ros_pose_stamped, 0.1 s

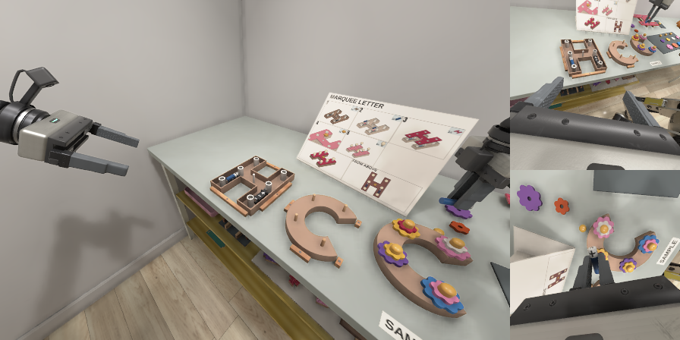R 446 -371 142, 0 0 -100, -99 14 0, 13. L 389 326 222, 41 -72 -56, -87 -50 0, 110. Base. Head 9 35. Camera 127 14 399, 81 13 -58, 16 -99 0
right_pose: {position: {x: 0.4460, y: -0.3711, z: 0.1418}, orientation: {x: 0.656, y: -0.755, z: 0.000, w: 0.002}}
right_gripper: {position: 0.0132}
left_pose: {position: {x: 0.3889, y: 0.3258, z: 0.2223}, orientation: {x: 0.763, y: -0.442, z: 0.407, w: 0.236}}
left_gripper: {position: 0.1100}
base: {forward: 0.0000, left: 0.0000, turn_left: 0.000}
head: {pan: 0.158, tilt: 0.616}

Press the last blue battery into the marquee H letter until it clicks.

right_pose: {position: {x: 0.4494, y: -0.3536, z: 0.1423}, orientation: {x: 0.673, y: -0.740, z: -0.001, w: -0.001}}
right_gripper: {position: 0.0000}
